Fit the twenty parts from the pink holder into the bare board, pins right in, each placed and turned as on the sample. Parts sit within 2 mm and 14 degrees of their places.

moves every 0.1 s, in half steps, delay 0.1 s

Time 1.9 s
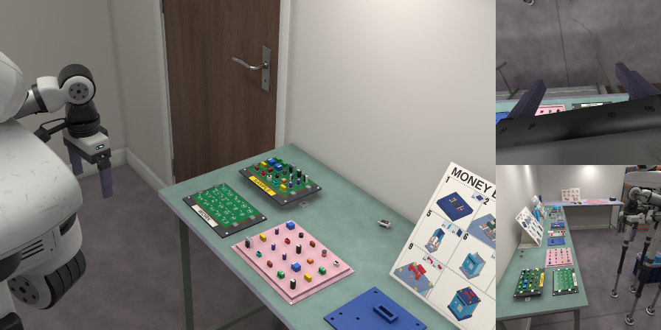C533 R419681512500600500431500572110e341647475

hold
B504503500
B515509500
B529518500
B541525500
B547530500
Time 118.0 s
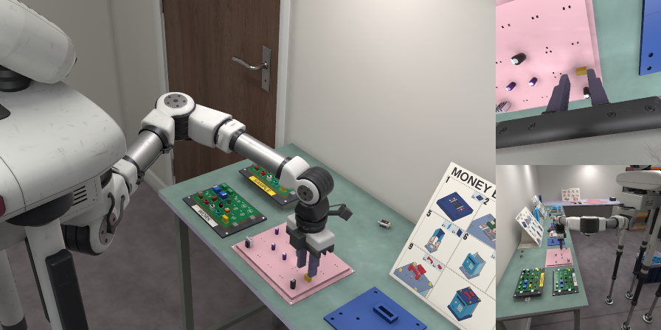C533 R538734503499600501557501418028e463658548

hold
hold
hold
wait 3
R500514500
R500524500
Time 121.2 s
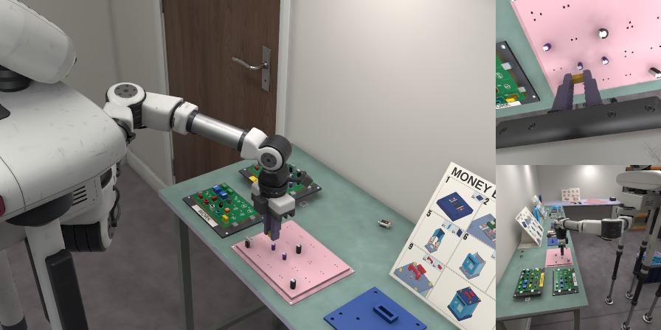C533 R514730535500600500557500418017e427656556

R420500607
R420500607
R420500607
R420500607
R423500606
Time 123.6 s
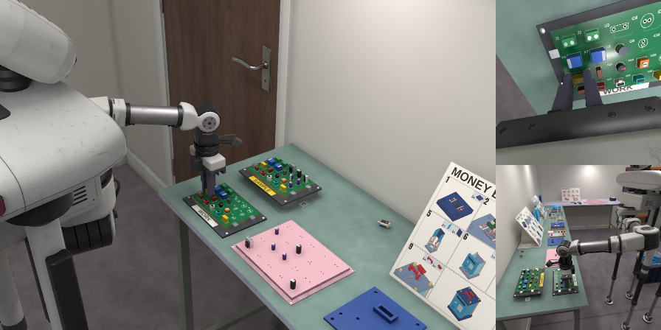C533 R475737586499600500557501418017e394662551

hold
hold
R500502500500498500510
R500502500500498500505
hold
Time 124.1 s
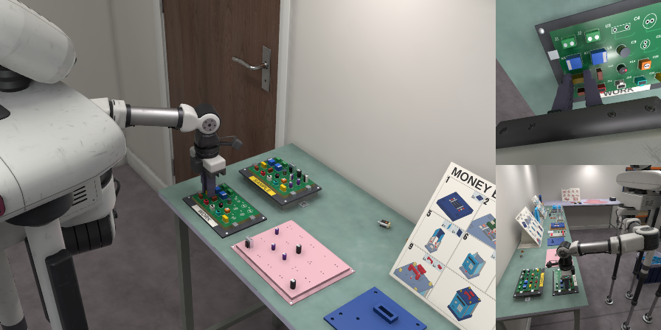C533 R475738586499600500557501418017e394662551

hold
R500498500
R500490500
R500480500
R501470498
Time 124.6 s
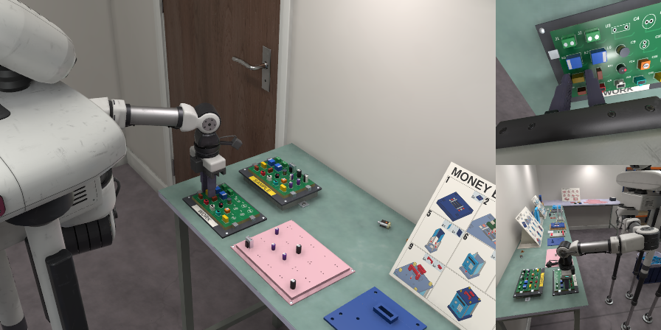C533 R475737586499600500557501418022e394661551

R504466495
R520476483
R540490466
R564500444
R579500428
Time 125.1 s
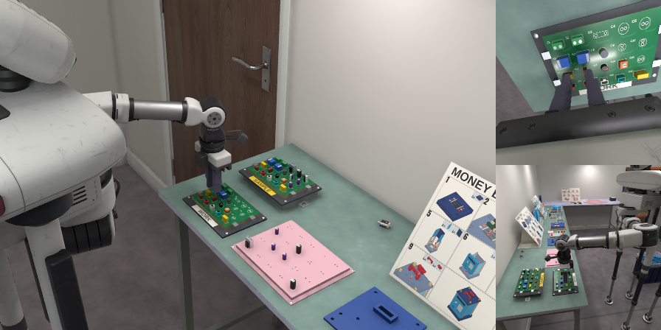C533 R483732579499600500557501418022e398658552

R588500419e565502518
R591500417e570506518
R591502417
R591500417
R588500421
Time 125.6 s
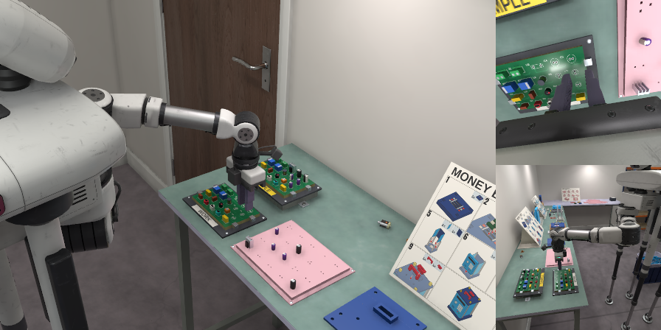C533 R506732559499600501557501418022e417658556

R582500427
R564506443
R547510456
R529512475501502498500
R516510488
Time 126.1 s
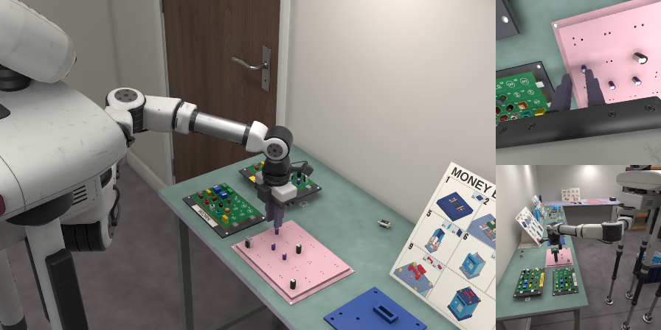C533 R521733545499600501557501418022e433659556

R506506495
hold
hold
hold
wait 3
R500512500
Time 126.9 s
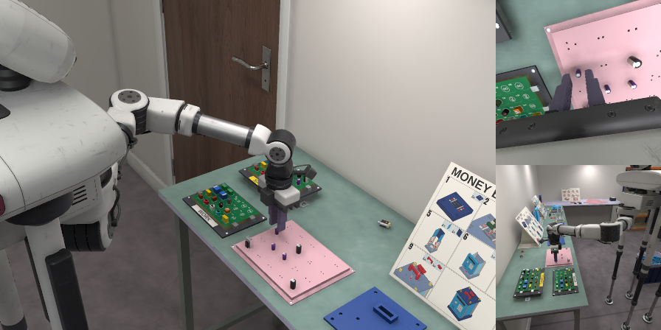C533 R522734545500600501557501418022e434659556

R500524500
R500526500500498500500
R499516502
R499508502
hold
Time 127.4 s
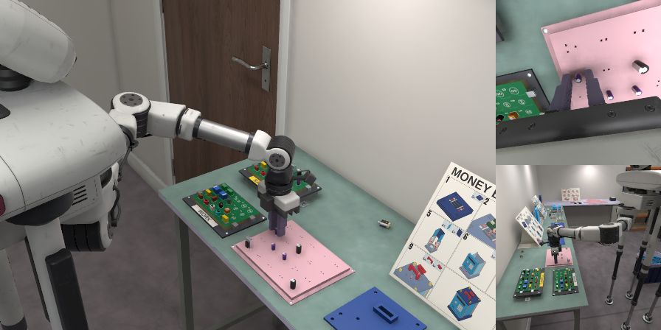C533 R522739545500600501557501418022e434662556

hold
R501500498500500500478
hold
R500500500
hold
hold
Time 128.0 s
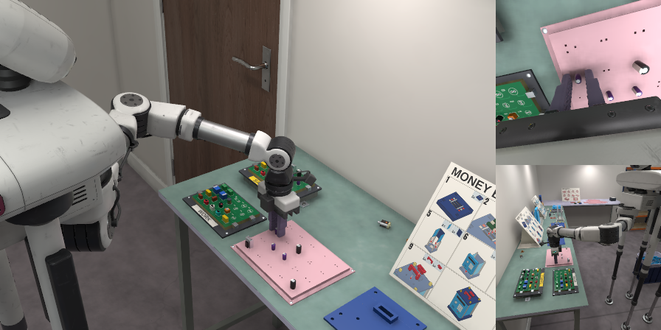C533 R522739545500600501557501418010e434662556

hold
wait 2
R500490500
R497478501
R486464506
R470458516
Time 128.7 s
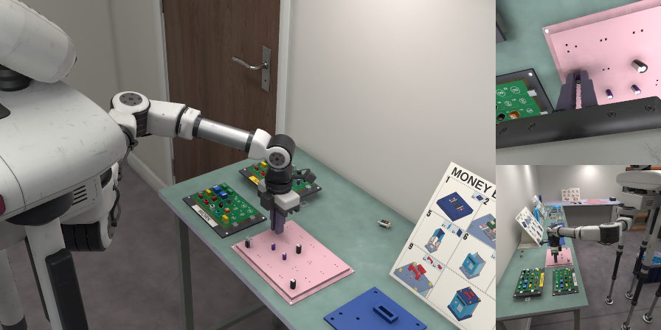C533 R521736545500600501557501418009e433660556

R444464531
R419480544497500501500
R409498551
R411510550
R429518541
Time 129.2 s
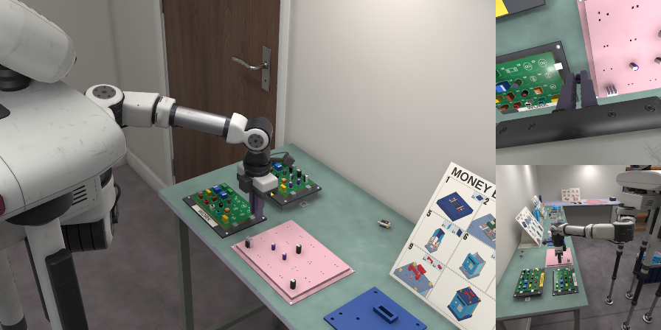C533 R504730554500600500557500418009e413657555

R447520529
R467516517
R482512509
hold
hold
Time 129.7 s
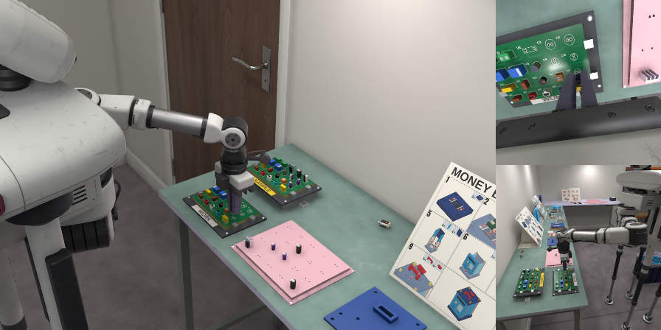C533 R494734560500600500557500418009e406658554

hold
hold
R500500500500502500500
hold
hold
R500506500500498500500
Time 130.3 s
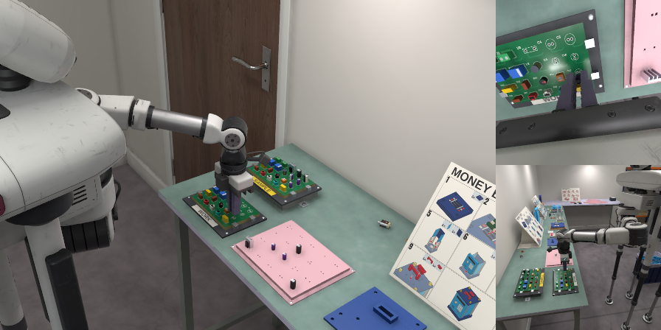C533 R494734560499600500556500417009e406658554

R500514500
R500514500
R502512501
R500510500
R500510500
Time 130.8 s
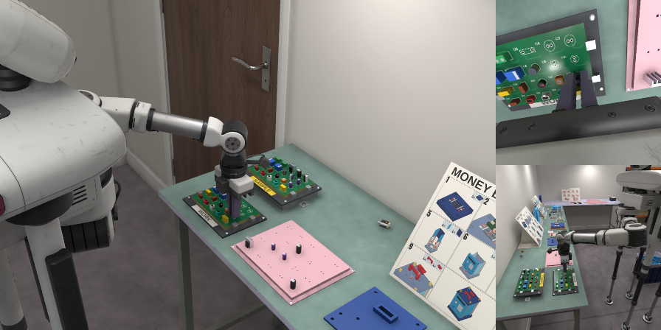C533 R494737560499600500557500418009e406659554

R500506500
hold
R500502500
hold
R500502500500500500510
R500502500500500500505
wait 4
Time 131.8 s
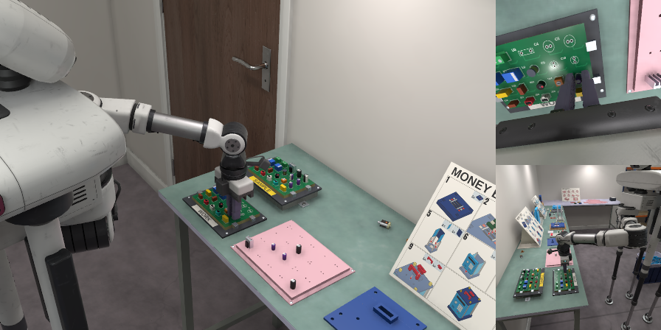C533 R494738560499600500557500418014e406660554

R500498500
R500490500
R500480500
R501470498
R504468495500500500506
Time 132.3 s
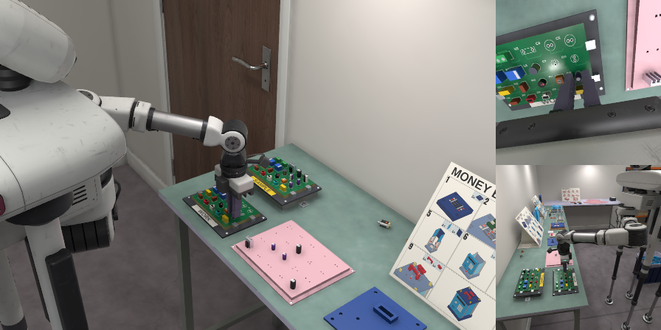C533 R494735560500600500557500418014e406658554

R517478478e514496502
R535492456
R558500430
R574500410
R579500403
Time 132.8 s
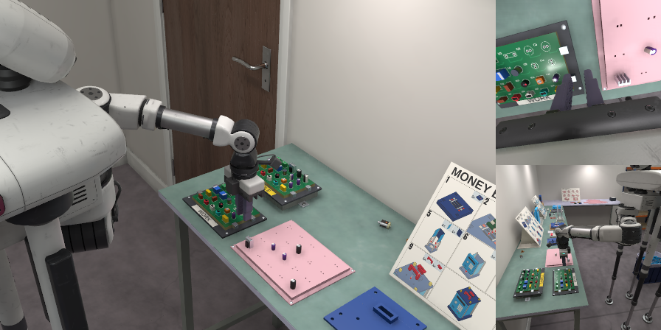C533 R505732547500600500557500418020e417657556

R574502410
R561506427
R545510445
R527510469
R513508485
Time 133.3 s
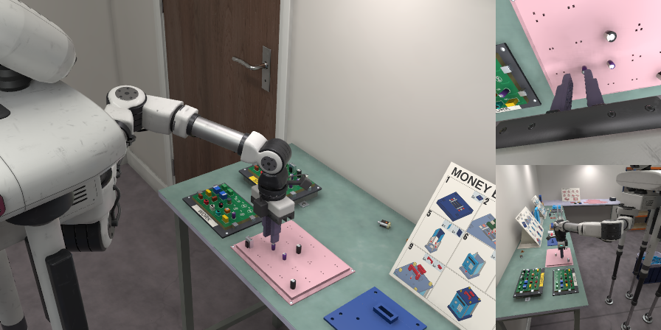C533 R519733530499600500557501418020e434657556

R504506495
R501502498500502500500
hold
hold
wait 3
R500514500
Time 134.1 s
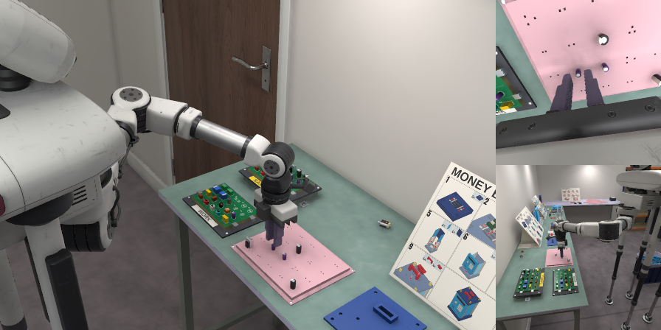C533 R519734529500600500557500418020e435658556

R500526500
R500526500500498500500
R500516500
hold
hold
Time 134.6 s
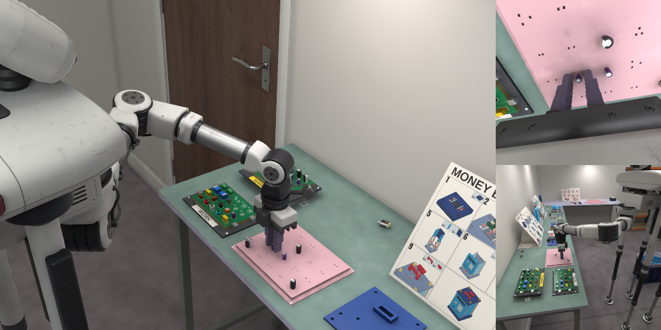C533 R519739529499600500557500418020e435660556

R500500500
R500500500500500500480
hold
hold
hold
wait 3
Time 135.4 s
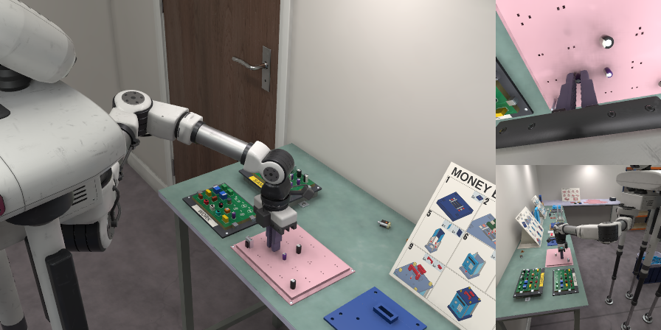C533 R519739529499600500557500418009e435660556

hold
R500490500
R499480504500498500500
R491466514500484500500
R480458531500466500500
R464462560500434500500e446484500
R450476585500406500500e429486499
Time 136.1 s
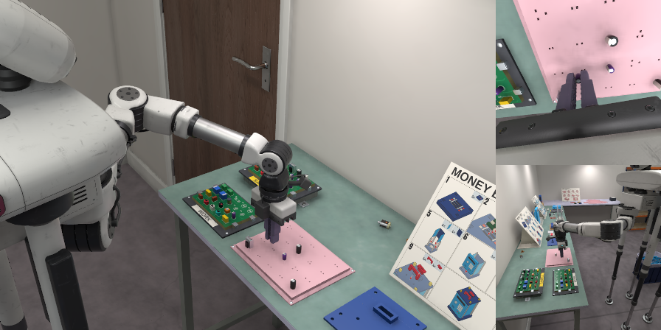C533 R516731534500600500570500428009e429656556

R441490603500388500500
R437498608500382500500
R438508604500386500500
R443516595500394500500
R455520578499414502500
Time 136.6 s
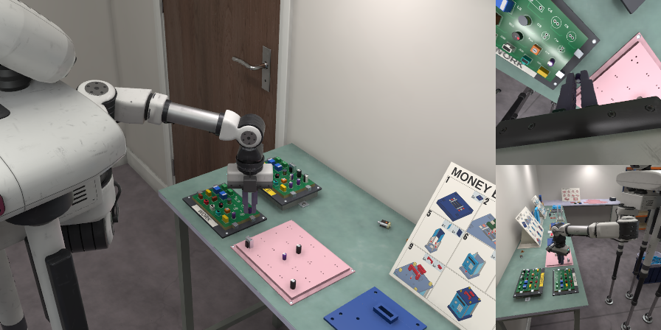C533 R501730559500600500598500518009e412653554

R465520558501436503500
R479516533502462501500
R490510518502480501500
hold
R500502500500498500500
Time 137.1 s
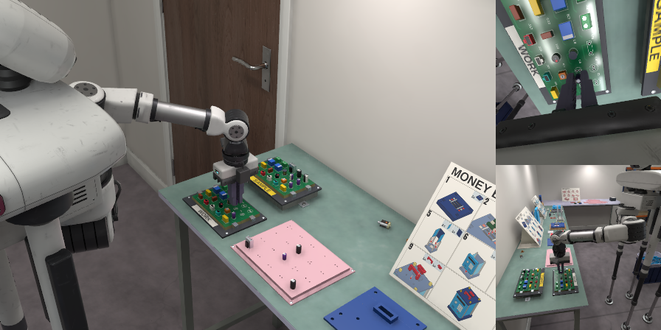C533 R495734570499600500582501557009e409654554

hold
hold
hold
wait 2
R500506500
R500514500
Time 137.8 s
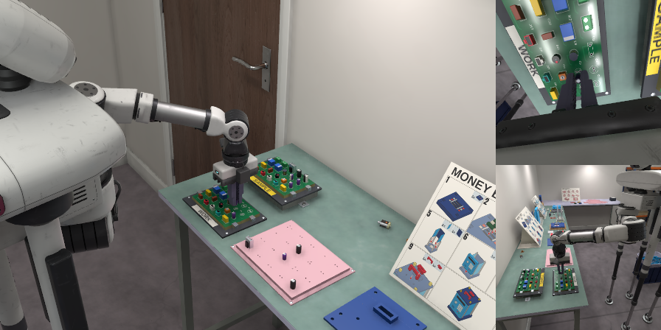C533 R495735570499600500582500557009e409654554

R500514500
R500510500
R500510500
R500510500
hold
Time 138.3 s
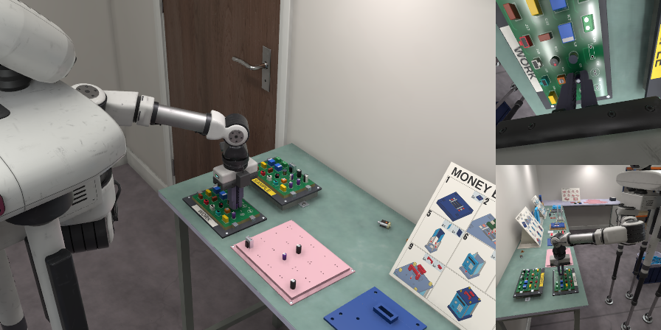C533 R495738570499600500582500557009e409656554

R499502502
hold
R500502500
R500502500500500500510
R500502500500500500505
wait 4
R500498500
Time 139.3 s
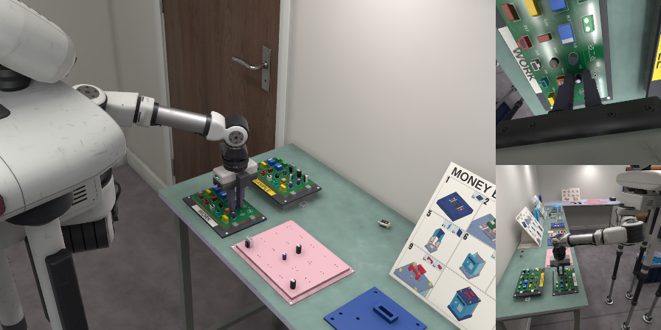C533 R495738570499600500582500557014e409656554

R500490500
R500480500
R501470498
R504468493500500500506
R517478474e508494500
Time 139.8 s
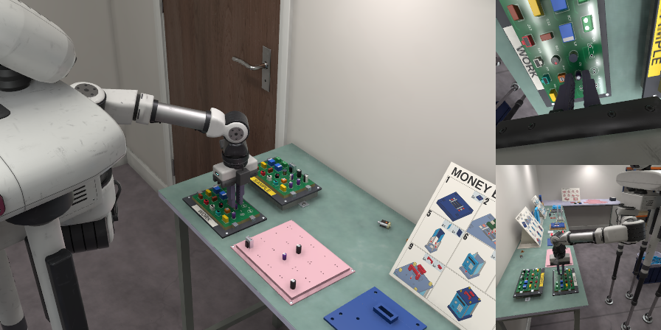C533 R495734570500600500582500557014e409653554

R531492447
R552500416
R568500391
R576500377
R577500375
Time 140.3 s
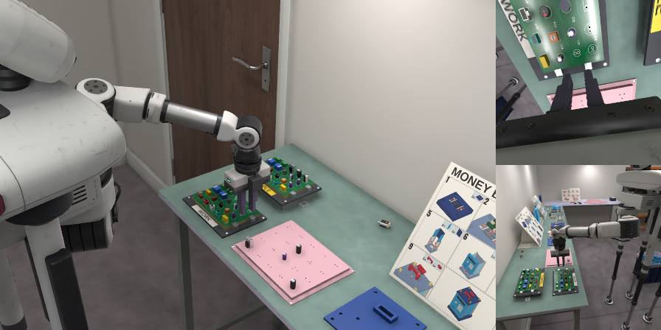C533 R507732551500600500582500557020e421651555

R571500382
R566502391
R553506412e575510494
R540510433
R525512462
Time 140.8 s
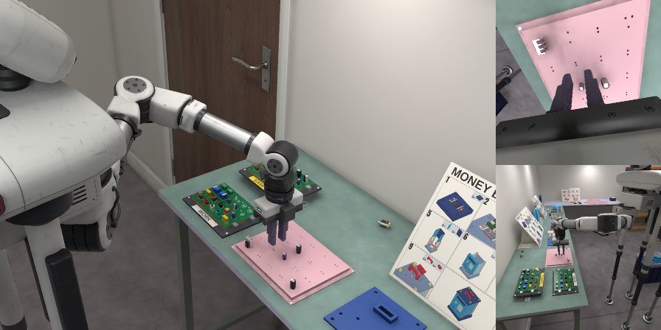C533 R523732524499600501582500557020e442652554

R512510481
hold
R501500498
hold
hold
hold
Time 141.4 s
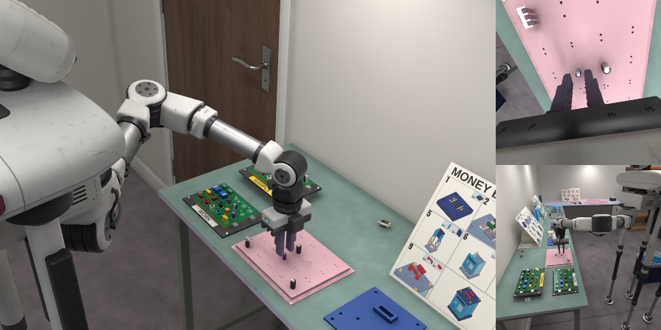C533 R525734520500600500582500557020e445653553

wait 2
R500514500
R500526500
R500526500
R500518500
R500508500
hold
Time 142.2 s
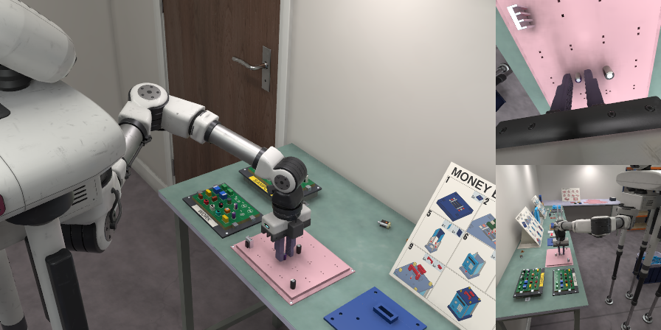C533 R525739520500600500582500557020e445655554

hold
R500500500500500500480
hold
hold
hold
hold
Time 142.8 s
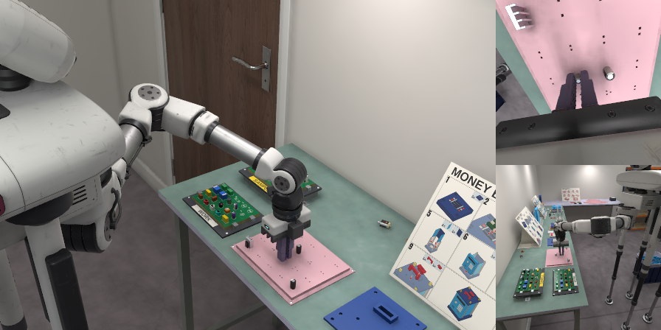C533 R525739520500600500582500557009e445655554

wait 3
R500490500
R499478504500504500500
R491464516500516500500
R479458533500536500500
R461464563500566500500
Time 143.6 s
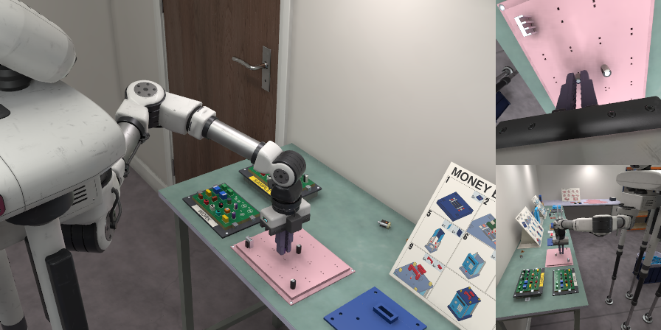C533 R524732524500600500589500547009e441652554

R446478592500594500500
R437492606500608500500
R437498608500610500500
R438506604500610500500
R441512603500608500500
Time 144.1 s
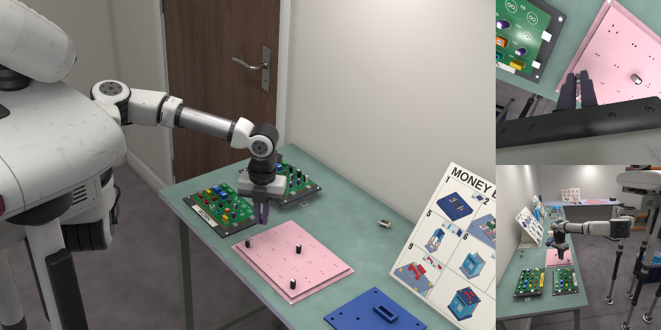C533 R508730549500600500592500460009e420655555

R448518586502592501500
R461522565502570501500
R475518540502544501500
R487512521500524500500
R495506509
